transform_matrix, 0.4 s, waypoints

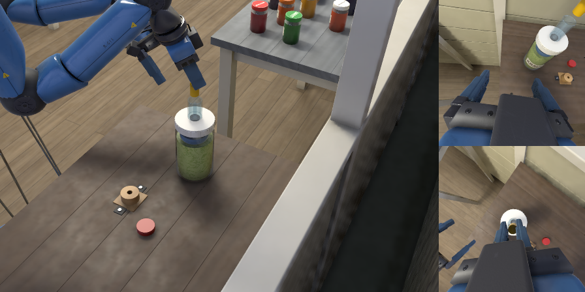R 513 -208 279, 39 1 -92, 2 -100 0, 20. L 501 -19 185, 43 -56 -71, -79 -61 0, 94. Base. Camera 272 -1118 916, 24 71 -66, 96 -28 3
right matrix: 0.920 0.024 0.391 0.513 0.023 -1.000 0.006 -0.208 0.391 0.004 -0.920 0.279; gripper: 0.020
left matrix: 0.429 -0.793 0.433 0.501 -0.561 -0.610 -0.560 -0.019 0.708 -0.003 -0.706 0.185; gripper: 0.094
base: 0.000 0.000 0.000

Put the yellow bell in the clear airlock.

right matrix: 0.919 0.017 0.393 0.515 0.017 -1.000 0.003 -0.206 0.393 0.004 -0.919 0.261; gripper: 0.019
left matrix: 0.424 -0.793 0.438 0.501 -0.558 -0.610 -0.563 -0.019 0.713 -0.006 -0.701 0.185
